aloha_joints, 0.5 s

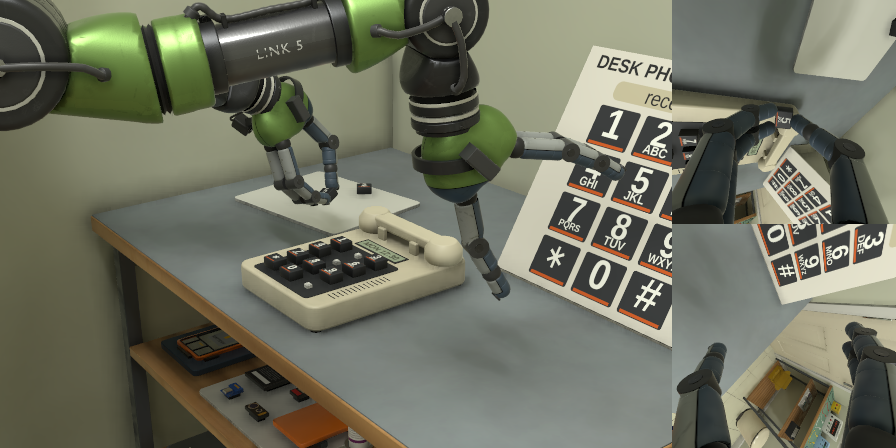R joints 10 -6 104 0 -91 0, 533 -300 1012, 72 -12 -68, 67 -12 73, 126, tips 0 -75 146, 12 74 147, -12 74 147. L joints -23 -15 94 -60 -39 -89, 481 126 929, 44 -9 -90, 82 46 35, 14, tips 0 15 145, 12 -16 147, -12 -16 147. Torso joints 838. Base. Camera 23 -1002 1339, 36 86 -35, 92 -40 -3
[-0.406, -0.264, 1.638, -1.046, -0.677, -1.552, 0.11, 0.000, 0.015, 0.145, 0.012, -0.016, 0.147, -0.012, -0.016, 0.147, 0.173, -0.100, 1.820, 0.004, -1.596, 0.002, 1.00, 0.000, -0.075, 0.146, 0.012, 0.074, 0.147, -0.012, 0.074, 0.147, 0.838, 0.000, 0.000, 0.000]

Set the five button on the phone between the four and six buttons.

[-0.659, -0.049, 1.541, -0.626, -1.020, -2.055, 0.00, 0.000, 0.008, 0.143, 0.012, -0.009, 0.145, -0.012, -0.009, 0.144, 0.174, -0.101, 1.821, 0.004, -1.596, 0.001, 1.00, 0.000, -0.075, 0.146, 0.012, 0.074, 0.147, -0.012, 0.074, 0.147, 0.838, 0.000, 0.000, 0.000]
